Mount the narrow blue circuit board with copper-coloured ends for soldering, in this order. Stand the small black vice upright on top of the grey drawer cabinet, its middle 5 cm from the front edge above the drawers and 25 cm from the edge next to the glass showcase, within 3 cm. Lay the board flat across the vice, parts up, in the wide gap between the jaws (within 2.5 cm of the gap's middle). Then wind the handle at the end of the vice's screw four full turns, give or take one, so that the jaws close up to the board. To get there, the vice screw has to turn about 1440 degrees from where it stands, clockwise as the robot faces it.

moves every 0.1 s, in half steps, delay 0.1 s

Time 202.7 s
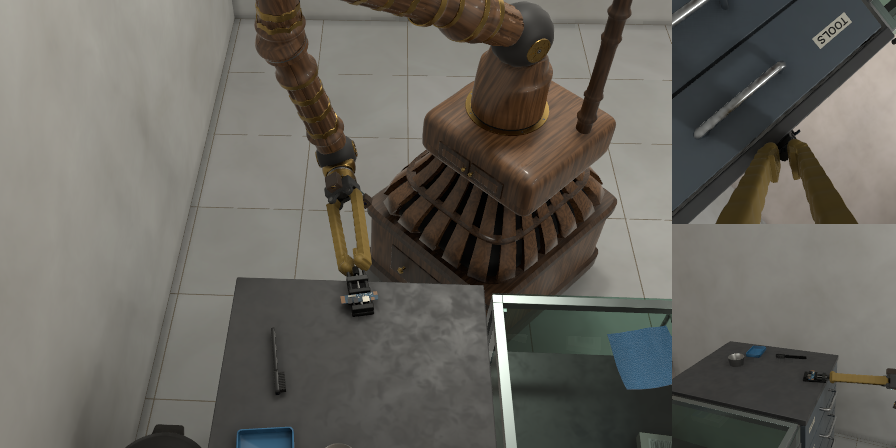C550 R499816487511500401573433508012

R500498500510500414500
R500498500510500414500
R501500501509500415500
R501500501509500415500
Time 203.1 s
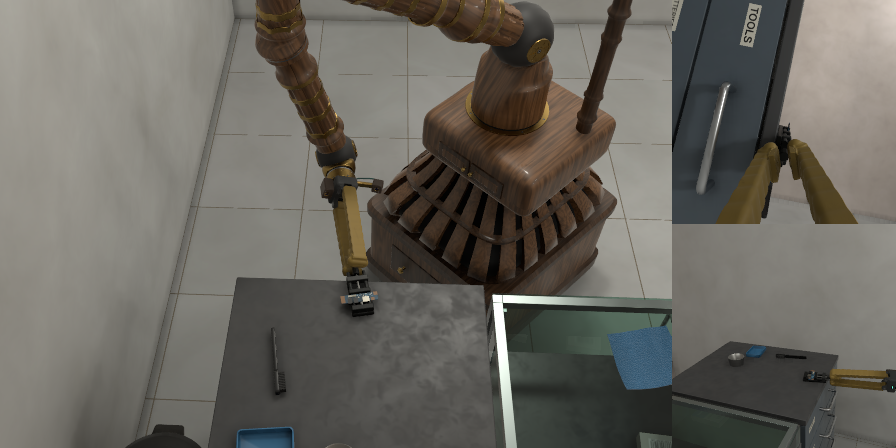C550 R499816487511500401518402502012

R500500500510500414500
R500500500510500414500
R500500500510500414500
R500500500510500414500
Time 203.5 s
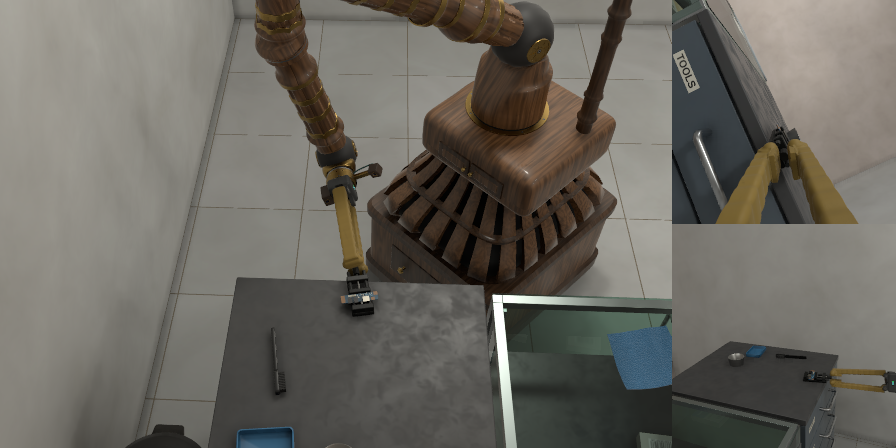C550 R499816487511500401455411495012

R500500500510500414500
R500500500510500414500
R500500500510500414500
R500500500510500414500
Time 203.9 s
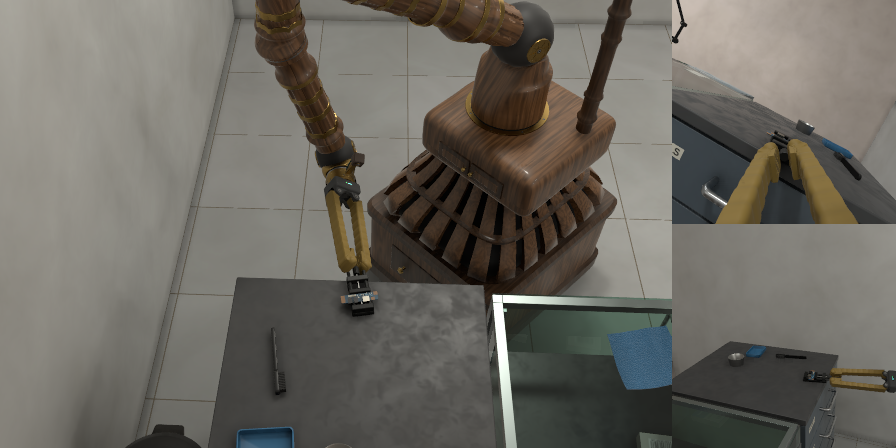C550 R499816487511500401410457490012

R500500500510500414500
R500500500510502420500
R500500500506502451500
R500500500502500482500
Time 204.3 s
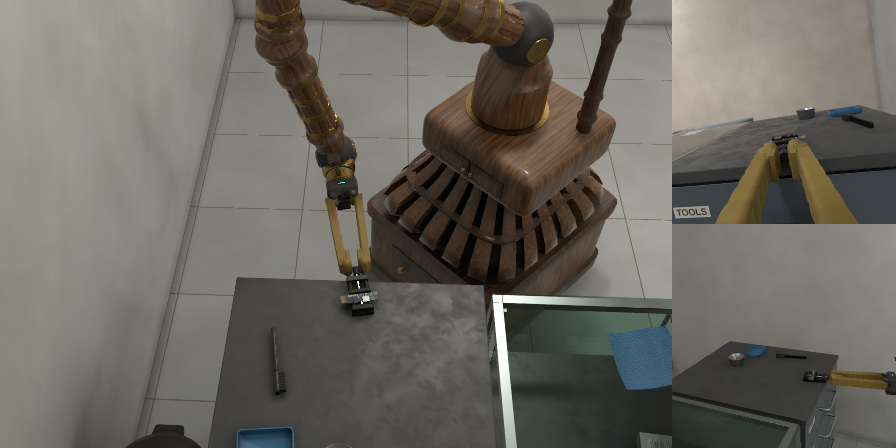C550 R499816487511500401401510489012

hold
hold
R500500500500500500507
hold
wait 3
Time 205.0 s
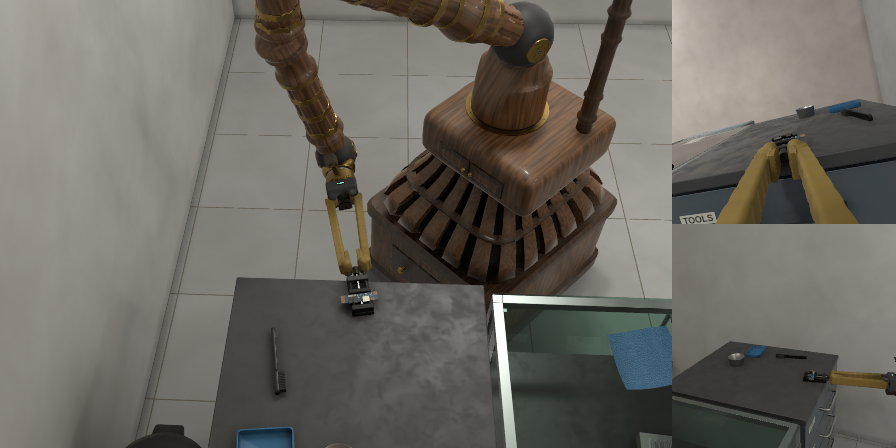C550 R499816487511500401401512489012

hold
R500498500498500507500
R500498500496500537500
R500500500492500568500
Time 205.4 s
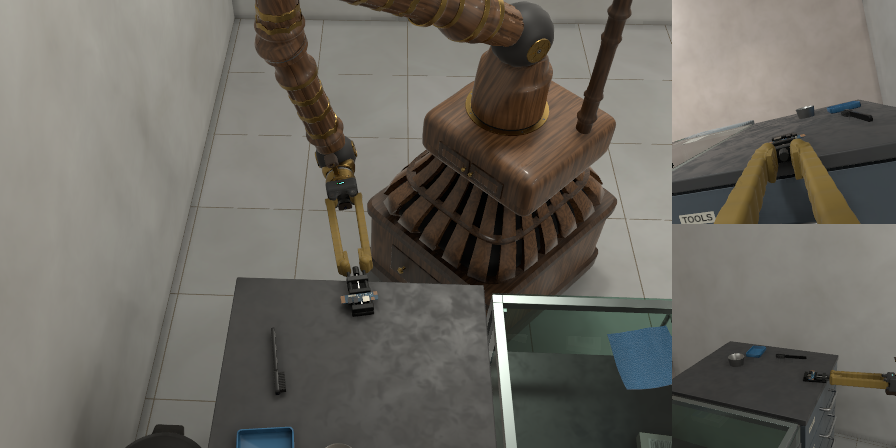C550 R499816487511500401401506489019

R500500500490500583500
R500500500490500586500
R500500500490500586500
R500500500490500586500
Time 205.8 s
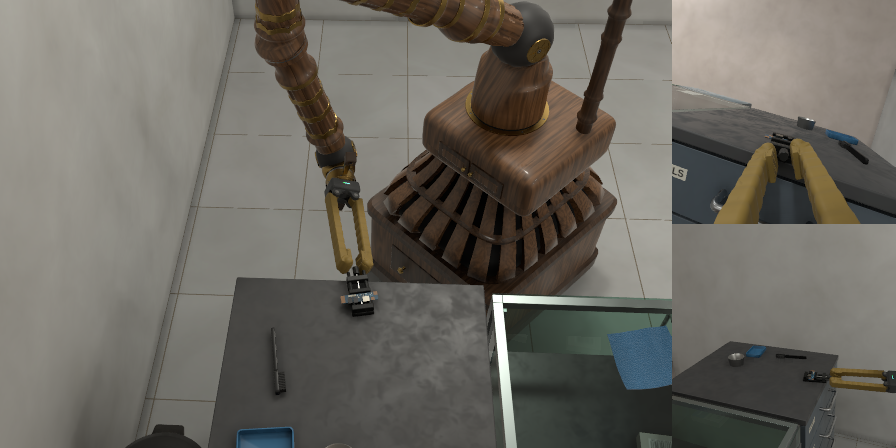C550 R499816487511500401416447491019

R501498501490500586500
R501498501490500586500
R500500500490500586500
R500500500490500586500
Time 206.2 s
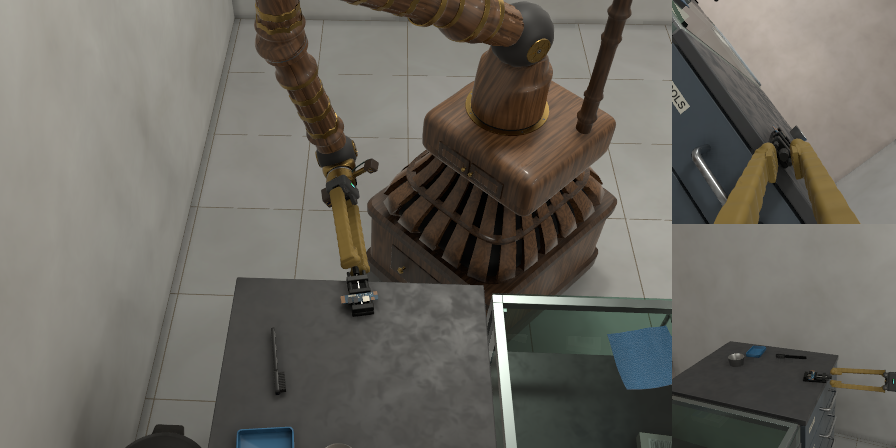C550 R499816487511500401465406496019

R500500500490500586500
R500500500490500586500
R500498500490500586500
R500498500490500586500
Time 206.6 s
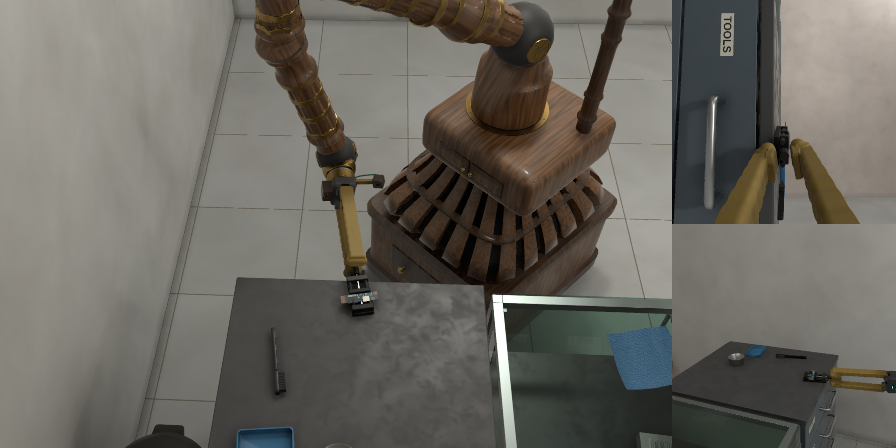C550 R499817487511500401529404503019

R500500500490500586500
R500500500490500586500
R500500500490500586500
R500500500490500586500
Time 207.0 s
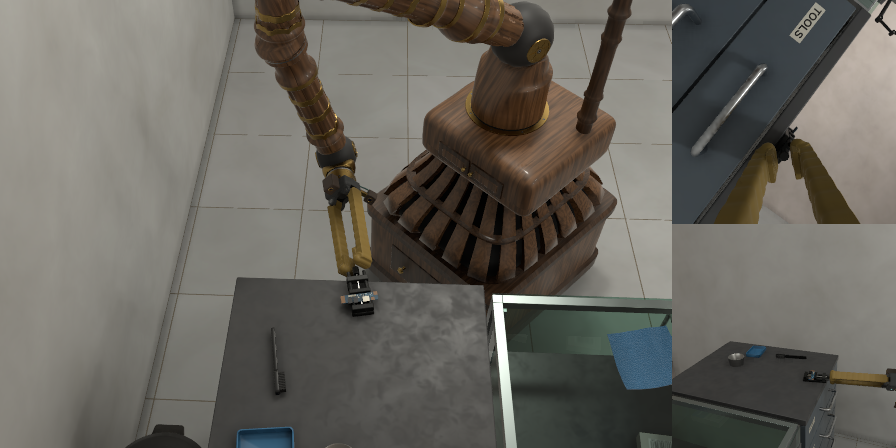C550 R499816487511500401581442509019

R500500500490500586500
R500498500490500586500
R500498500490500586500
R500500500490500586500
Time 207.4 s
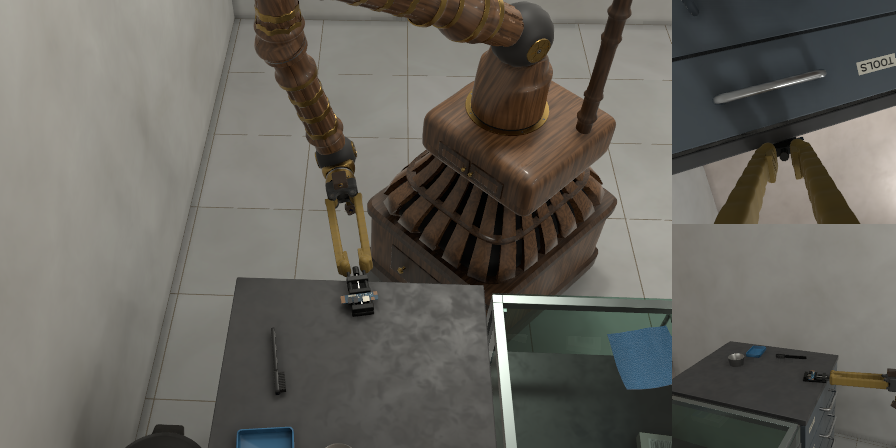C550 R499816487511500401599504511019

R500500500490500586500
R500500500490500586500
R500498500490502586500
R500498500490502586500
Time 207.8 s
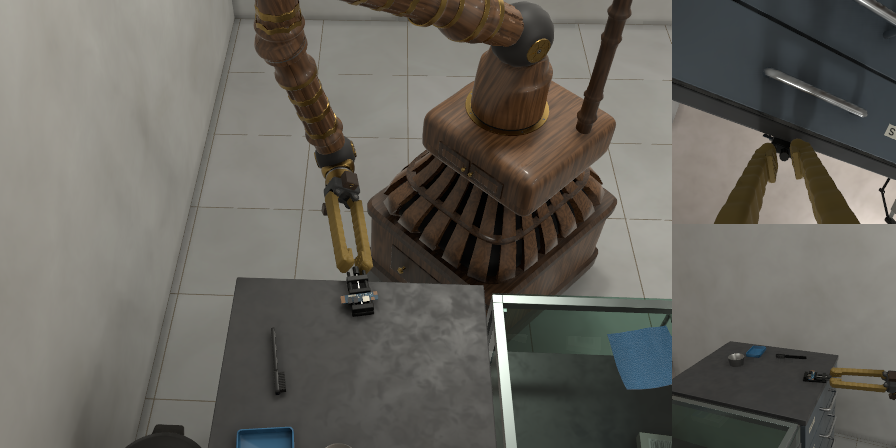C550 R499817487511500401576564509019

R501500501490500586500
R501500501490500586500
R500500500490500575500
R501498499494500544500
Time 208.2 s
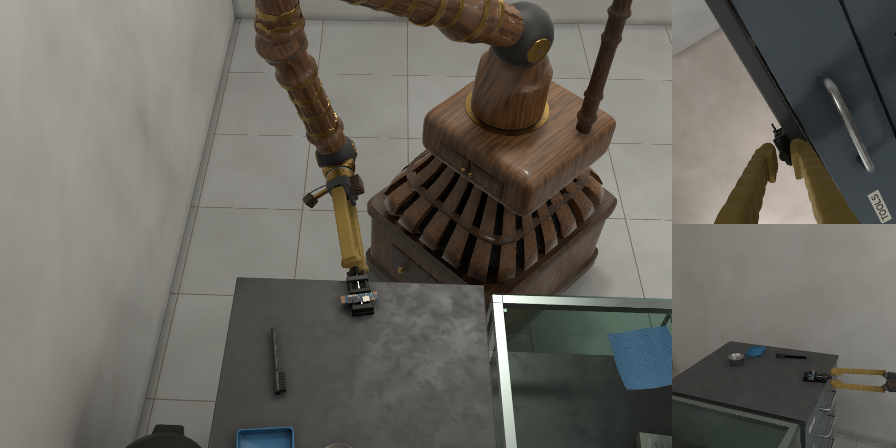C550 R499816487511500401523597503019

hold
R500500500
hold
R500500500500500500491
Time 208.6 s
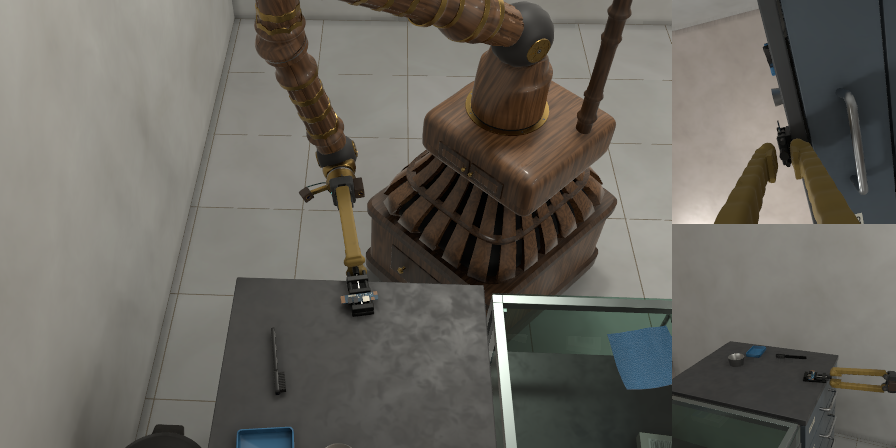C550 R499816487511500401511599501019

hold
hold
hold
hold
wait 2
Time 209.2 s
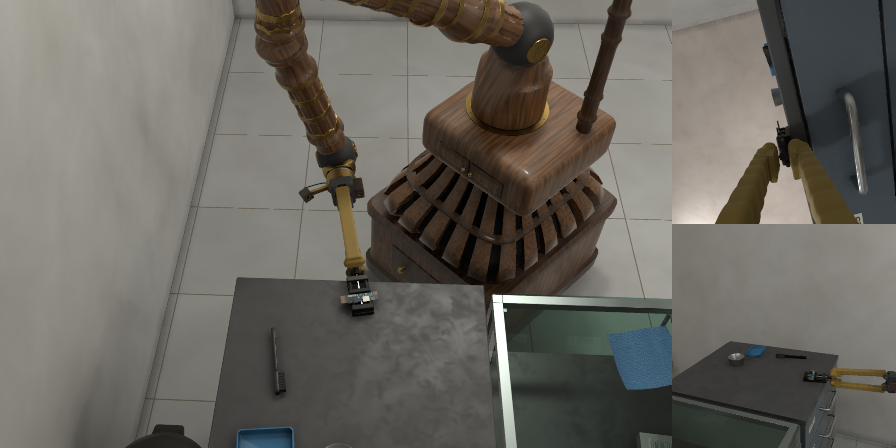C550 R499816487511500401511599501012

hold
R500500500502500487500
R500500500506500456500
R500500500510500428500
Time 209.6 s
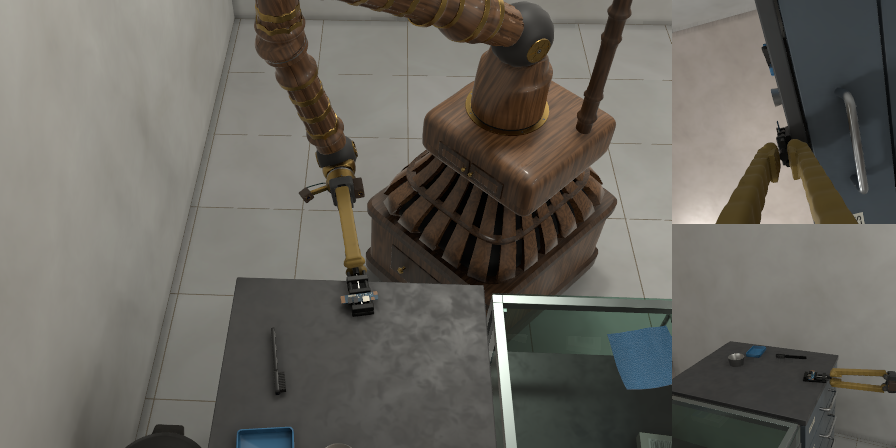C550 R499816487511500401519598502012

R500500500510500417500
R500500500510500414500
R500500500510500414500
R500500500510500414500
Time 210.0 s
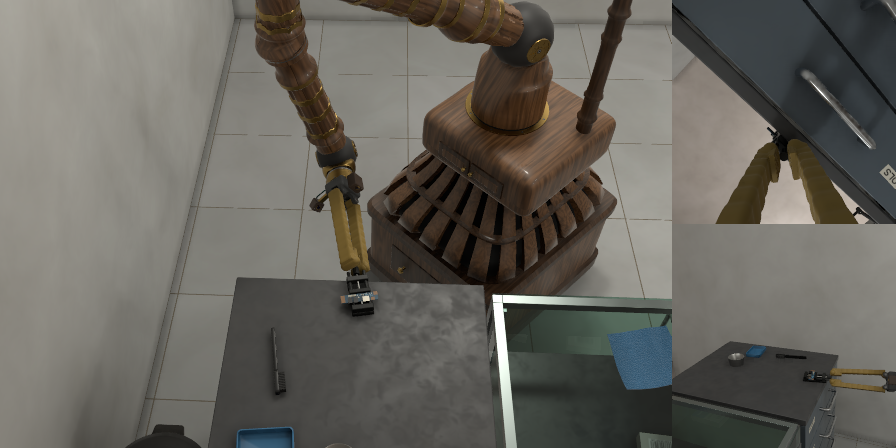C550 R499816487511500401573568508012

R500500500510500414500
R500500500510500414500
R500500500510500414500
R500500500510500414500
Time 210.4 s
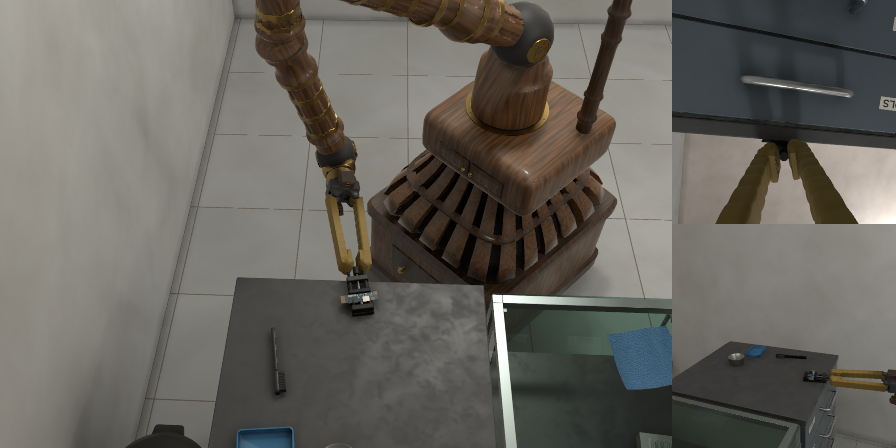C550 R499816487511500401599510511012

R500500500510500414500
R500500500510500414500
R500500500510500414500
R500500500510500414500
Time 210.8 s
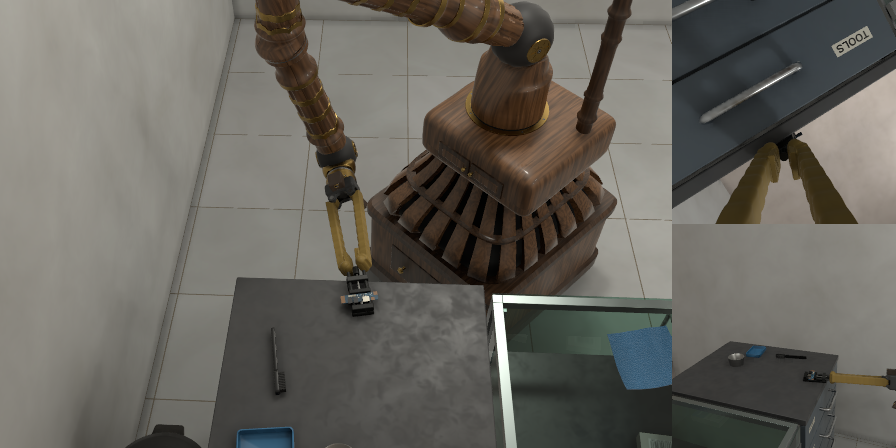C550 R499816487511500401584447509012

R500500500510500414500
R500500500510500414500
R500500500510500414500
R500500500510500414500
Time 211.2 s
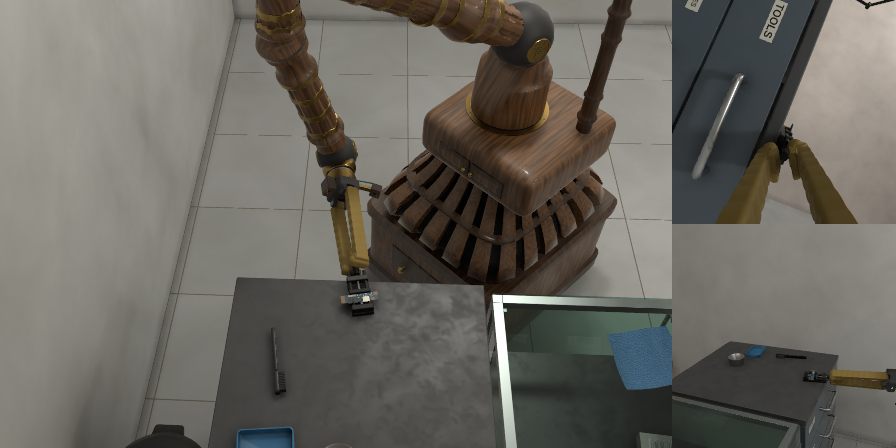C550 R499816487510500401535406503012

R500500500510500414500
R500500500510500414500
R500500500509500413500
R500498500507500414500
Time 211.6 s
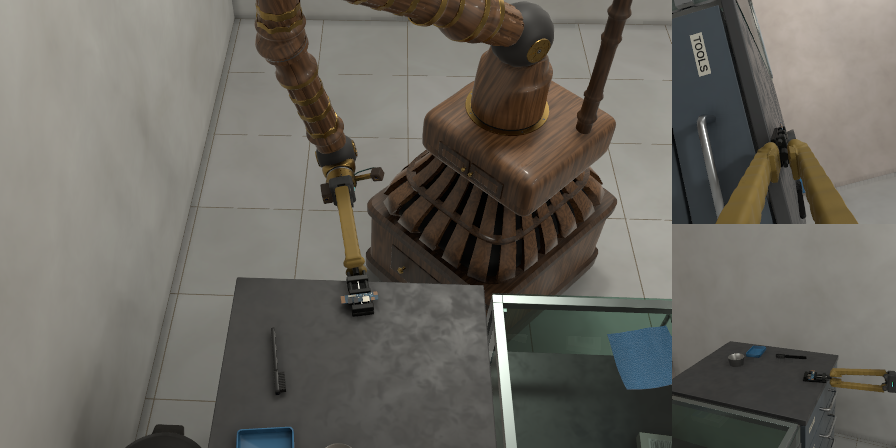C550 R499816487511501401471404496012

R500498500509500415500
R500500500510500414500
R500500500510500414500
R500500500510500414500
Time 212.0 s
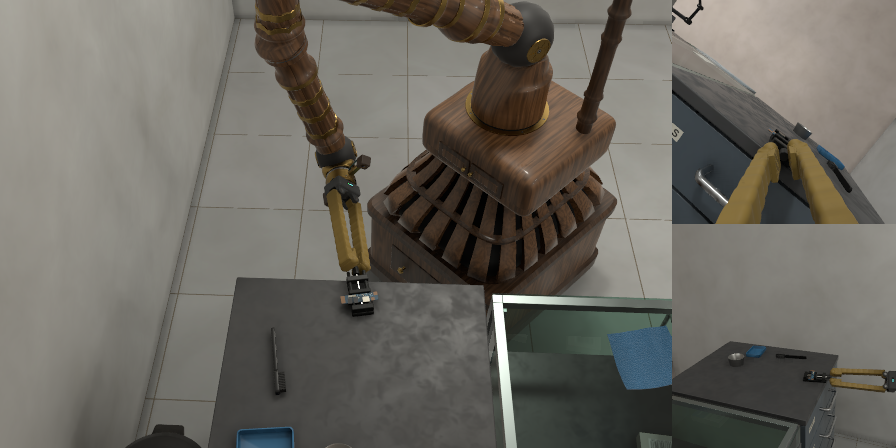C550 R499816487511500401419442491012

R500498500510500414500
R500498500510500414500
R500500500510500431500
R500500500506500465500
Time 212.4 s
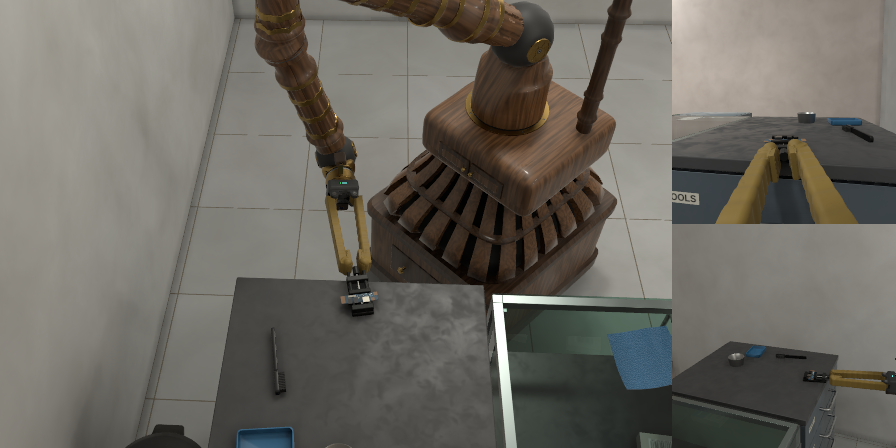C550 R499816487511500401401502489012

hold
hold
R500498500500500500507
hold
hold
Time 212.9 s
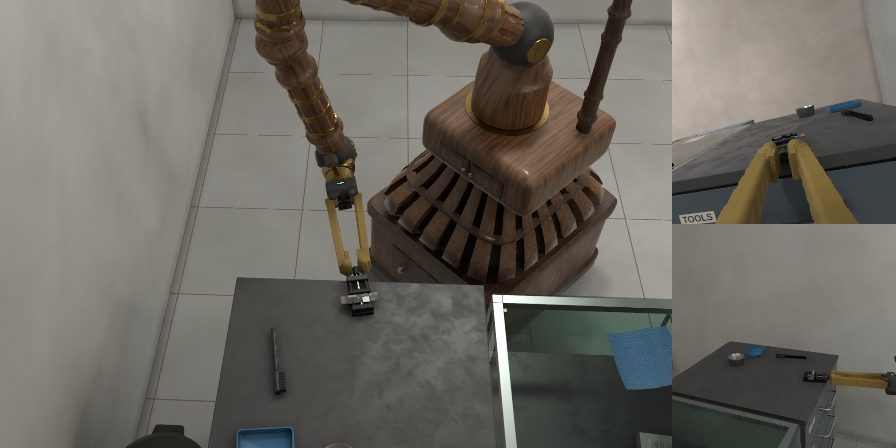C550 R499816487511501401401511489012

hold
hold
hold
R501500501498500504500
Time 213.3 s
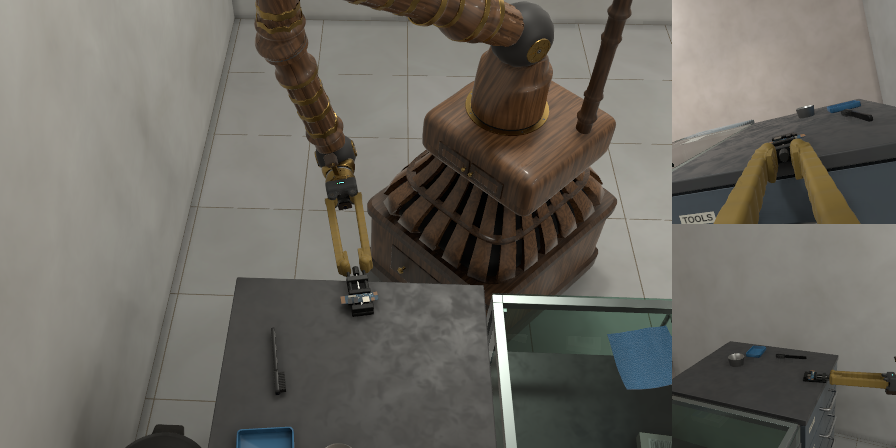C550 R499816487511500401401511489019

R501500501495500532500
R500500500492500565500
R500500500490500583500
R500500500490500586500
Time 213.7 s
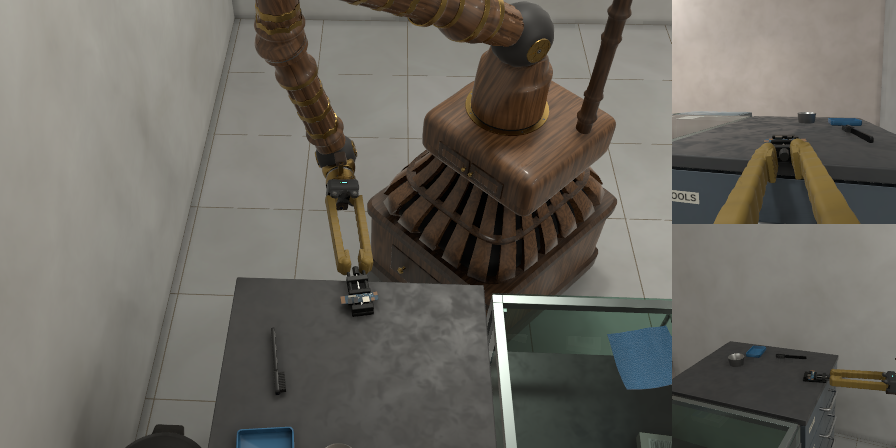C550 R499816487511500401405470490019

R500500500490500586500
R500500500490500586500
R500500500490500586500
R500498500490500586500
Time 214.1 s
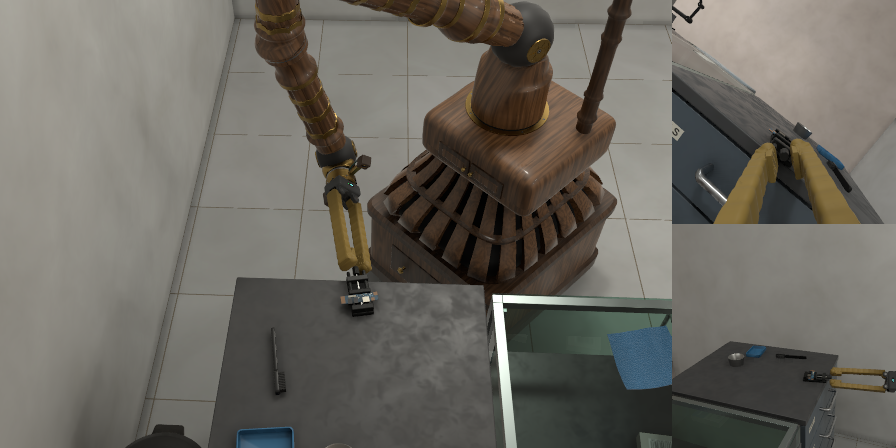C550 R499817487511500401443418494019

R500498500490500586500
R500500500490500586500
R500500500490500586500
R500500500490500586500
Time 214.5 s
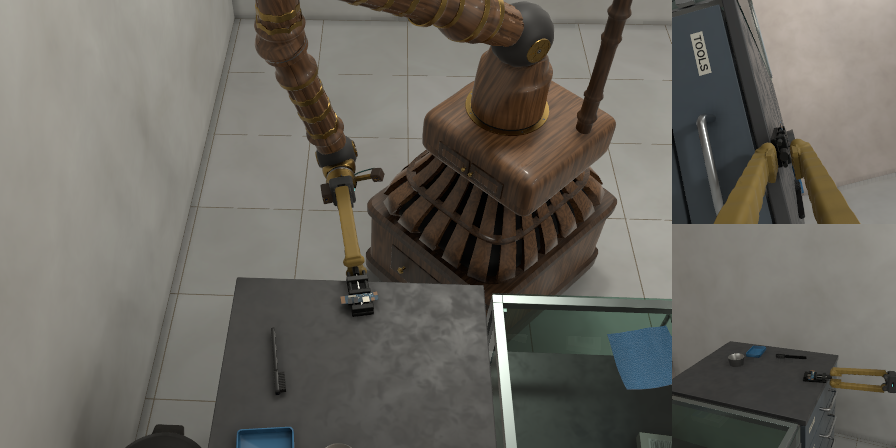C550 R499816487511500401504400500019

R500500500490500586500
R500498500490500586500
R500498500490500586500
R501500501490500586500
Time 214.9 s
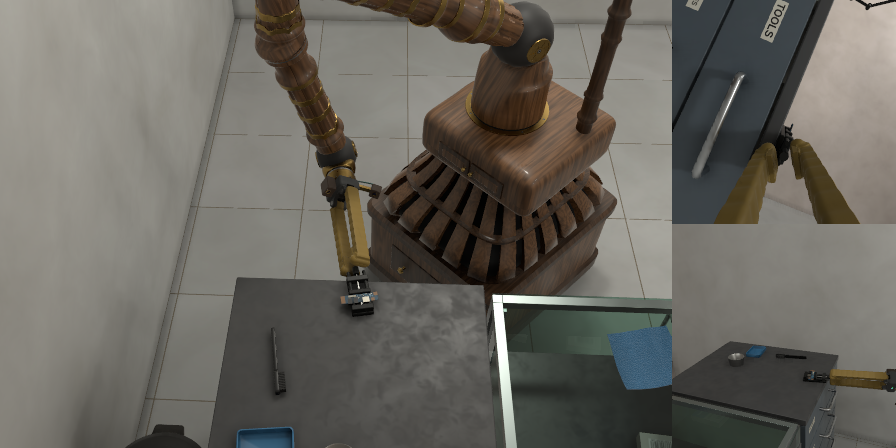C550 R499816487511500401564423507019

R501500501490500586500
R500500500490500586500
R500500500490500586500
R500500500490500586500
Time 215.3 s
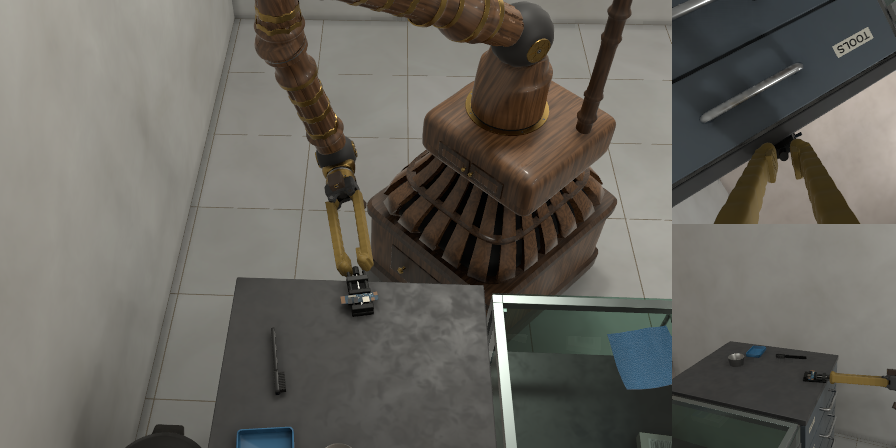C550 R499817487511500401597478511019

R500498500490500586500
R500498500490500586500
R500500500490500586500
R500500500490500586500
